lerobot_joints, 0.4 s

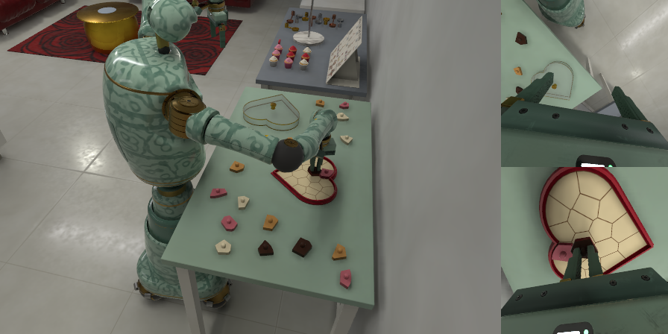R joints 85 50 -92 92 -126 96 120, 502 -292 933, -1 0 -100, -96 29 1, 13. L joints 169 60 -137 123 163 -113 86, 334 300 1220, 0 0 -100, 0 100 0, 110. Torso joints 359. Base. Camera -114 -1129 1842, 29 68 -67, 92 -38 1
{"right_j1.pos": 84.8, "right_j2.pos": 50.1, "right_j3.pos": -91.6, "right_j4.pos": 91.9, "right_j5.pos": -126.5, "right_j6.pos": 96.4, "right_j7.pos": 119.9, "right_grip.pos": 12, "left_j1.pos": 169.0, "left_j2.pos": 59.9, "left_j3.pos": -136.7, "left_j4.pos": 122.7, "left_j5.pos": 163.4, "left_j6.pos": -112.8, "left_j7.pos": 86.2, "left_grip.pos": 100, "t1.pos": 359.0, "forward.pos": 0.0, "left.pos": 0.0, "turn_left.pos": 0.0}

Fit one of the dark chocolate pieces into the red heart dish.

{"right_j1.pos": 82.1, "right_j2.pos": 49.6, "right_j3.pos": -91.5, "right_j4.pos": 90.9, "right_j5.pos": -127.2, "right_j6.pos": 93.8, "right_j7.pos": 121.1, "right_grip.pos": 0, "left_j1.pos": 169.0, "left_j2.pos": 59.9, "left_j3.pos": -136.7, "left_j4.pos": 122.7, "left_j5.pos": 163.4, "left_j6.pos": -112.8, "left_j7.pos": 86.2, "left_grip.pos": 100, "t1.pos": 359.0, "forward.pos": 0.0, "left.pos": 0.0, "turn_left.pos": 0.0}
